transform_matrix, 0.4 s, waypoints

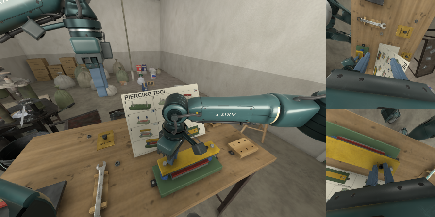R 352 44 121, 1 -1 -100, -93 38 -1, 17. L 367 259 359, 0 0 -100, 82 57 0, 58. Base. Camera 116 21 474, 83 20 -53, 23 -97 0
right matrix: -0.376 -0.927 0.005 0.352 -0.927 0.376 -0.006 0.044 0.004 -0.007 -1.000 0.121; gripper: 0.017
left matrix: -0.573 0.819 0.004 0.367 0.819 0.573 -0.002 0.259 -0.004 0.002 -1.000 0.359; gripper: 0.058
base: 0.000 0.000 0.000

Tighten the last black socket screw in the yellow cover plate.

right matrix: -0.485 -0.875 0.004 0.352 -0.875 0.485 -0.005 0.044 0.002 -0.006 -1.000 0.121; gripper: 0.000
left matrix: -0.573 0.819 0.004 0.367 0.819 0.573 -0.001 0.259 -0.004 0.003 -1.000 0.359
